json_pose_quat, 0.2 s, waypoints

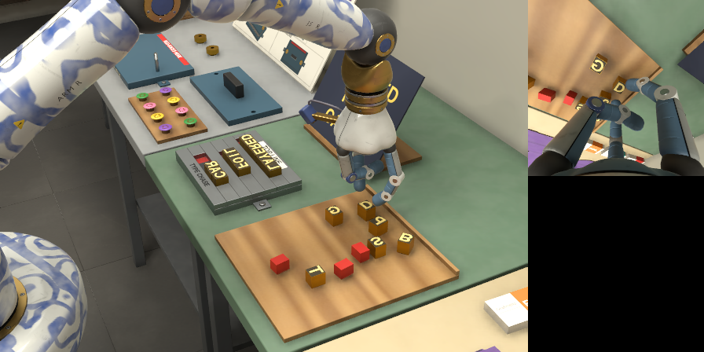R 597 -219 48, 0 1 -100, 95 -30 0, 36, tips 0 28 103, 22 12 146, -21 12 147. Base. Camera -186 -734 689, 62 56 -54, 65 -76 -4
{"arm": {"position": [0.597, -0.219, 0.048], "rotation": [0.002, -0.807, -0.591, -0.002], "gripper": 0.036, "thumb": [0.000, 0.028, 0.103], "index": [0.022, 0.012, 0.146], "middle": [-0.021, 0.012, 0.147]}, "base": [0.000, 0.000, 0.000]}

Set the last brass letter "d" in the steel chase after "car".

{"arm": {"position": [0.598, -0.221, 0.038], "thumb": [0.000, 0.028, 0.102], "index": [0.022, 0.012, 0.147], "middle": [-0.022, 0.012, 0.146]}}
